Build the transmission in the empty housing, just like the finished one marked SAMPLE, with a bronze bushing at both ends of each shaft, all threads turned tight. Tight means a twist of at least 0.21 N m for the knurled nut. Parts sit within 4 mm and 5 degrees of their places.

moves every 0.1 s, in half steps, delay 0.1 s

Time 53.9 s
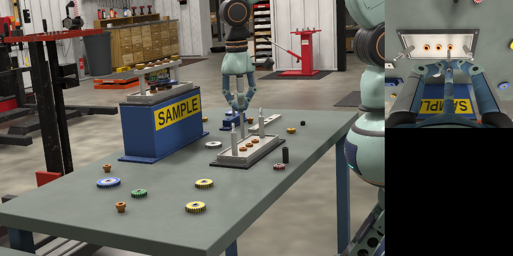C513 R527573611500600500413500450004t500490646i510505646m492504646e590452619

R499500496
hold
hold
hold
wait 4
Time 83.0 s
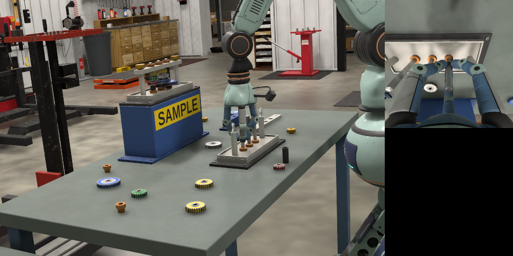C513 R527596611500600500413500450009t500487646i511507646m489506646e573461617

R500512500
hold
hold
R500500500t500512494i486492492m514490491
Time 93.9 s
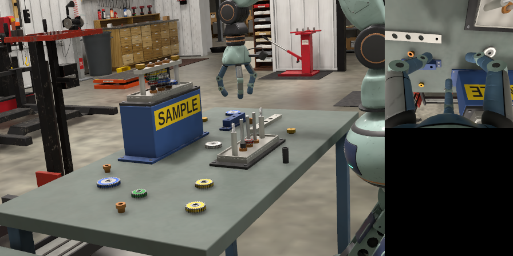C513 R531575682500600499416499446073t500455646i538522646m461522646e583459643

R496524627502498499500
R496526629502496499500
R496528629
R499530626504498501500
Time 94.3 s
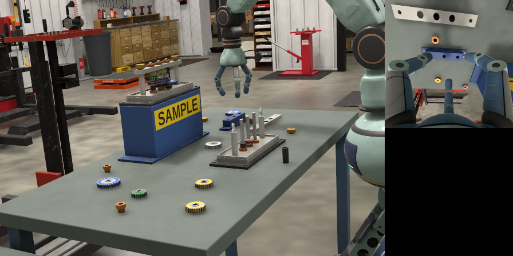C513 R531580710501600499418500443073t500455646i538522646m461522646e577469660

R499534624504498501500
R496538619502498500500
R496542611502498500500
R498542590
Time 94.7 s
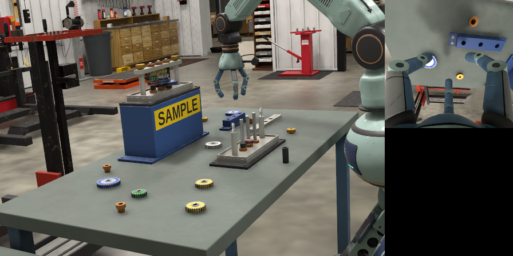C513 R530587736501600499419500442073t500455646i538522646m461522646e573485676

R497538567
R498530541
R499524520501498502500
R498512508
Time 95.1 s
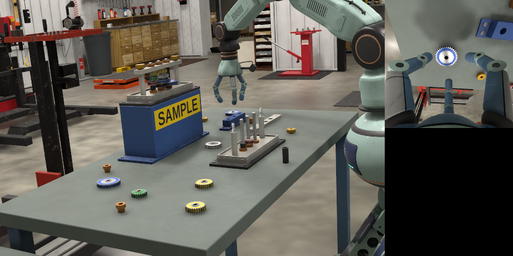C513 R530594749500600499419500442073t500455646i538522646m461522646e572494684

hold
hold
R500500500
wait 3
R502522500t500505500i496498500m504498500
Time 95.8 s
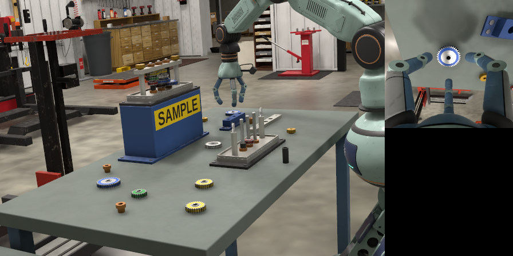C513 R530595749500600500419500441073t500455646i538522646m461522646e572495684

R504542499
R504544499t500505500i496497500m504498500
R502534500t500505500i496498500m504498500
R500522500t500505500i496498500m504498500
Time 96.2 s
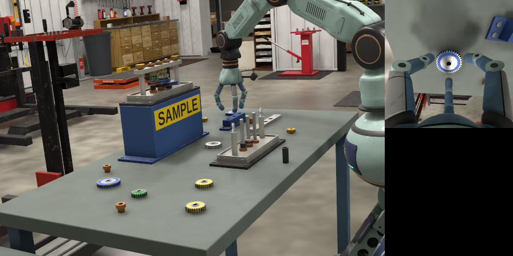C513 R531603749500600500419500441064t500461646i535520646m465520646e571499686

R500512500t500505500i496498500m504498500
R500506500t500505500i496498500m504498500
Rt500505500i496498500m504498500
Rt500505500i496498500m504498500
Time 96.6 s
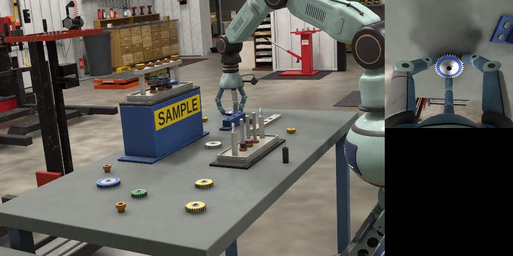C513 R531605749500600500419500441054t500466647i530518646m469518646e571499686

Rt500502500i501500500m504498500
Rt500504499i496497499m504497499
Rt500510497i488492496m512493496
Rt500516494i480488492m519489492
Rt500517494i479488492m520488492
hold
R500500500
R500492500
